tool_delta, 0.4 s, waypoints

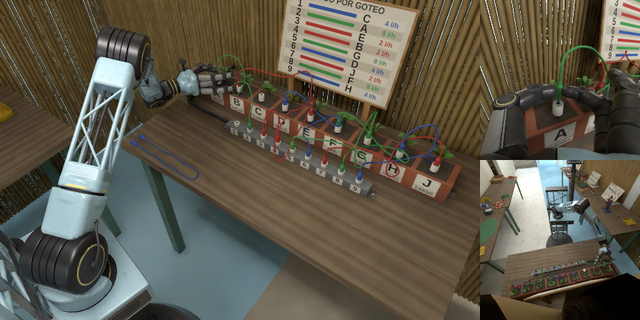R -137 799 1267, 87 -1 49, 49 0 -87, 5, tips 0 -16 158, 30 94 176, 0 12 161, -30 94 176. Base. Camera 953, -5 72 69, 100 6 0

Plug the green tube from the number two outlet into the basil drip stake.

R488500500500499501495t500517489i500501500m500472480r500501500 B500500500
